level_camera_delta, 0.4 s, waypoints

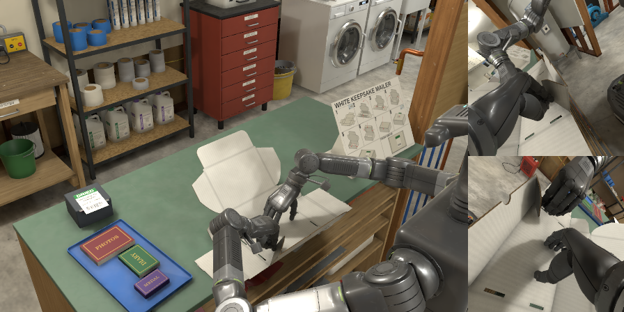R 176 988 1123, 3 100 7, -77 7 -63, 63, tips 15 8 124, 21 86 126, 4 86 125, -12 87 122, -28 88 109. L 128 968 993, 24 95 18, -78 30 -55, 0, tips 14 -47 117, 24 -47 125, 3 -47 123, -12 -50 122, -28 -53 109. Base. Camera 1869, 1 54 84, 100 -1 0

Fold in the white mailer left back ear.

R503511502503501497498t500500500i499496500m500500500l500501500 L456493469511472488500t496506502i500495501m499496502r500500500l500499500 B500500500
